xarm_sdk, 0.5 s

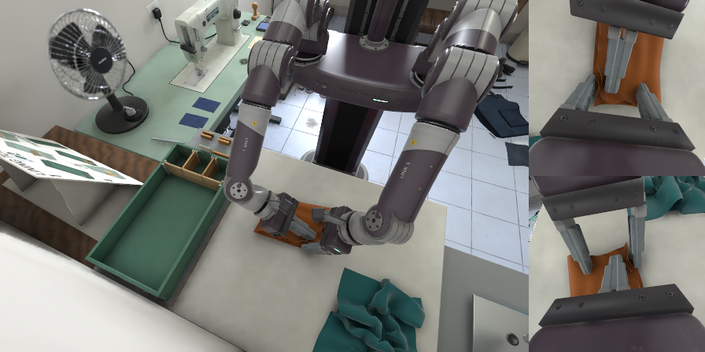R 566 3 22, -1 81 -58, 100 0 -1, 0. L 557 14 20, -5 -53 -85, -100 1 5, 74. Base. Camera 814 15 657, -49 -25 -84, -39 92 -4
right.set_servo_cartesian([565.9, 3.4, 21.7, -178.7, -54.6, 88.8])
right.set_gripper_position(0)
left.set_servo_cartesian([556.6, 14.3, 20.3, 176.7, -31.8, -88.9])
left.set_gripper_position(668)
base.move(0.0, 0.0, 0.0)

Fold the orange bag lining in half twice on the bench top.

right.set_servo_cartesian([567.0, 3.4, 18.7, -178.9, -54.2, 88.8])
right.set_gripper_position(4)
left.set_servo_cartesian([550.4, 14.4, 25.3, 176.2, -31.5, -88.8])
left.set_gripper_position(666)
base.move(-0.1, 0.0, 0.0)
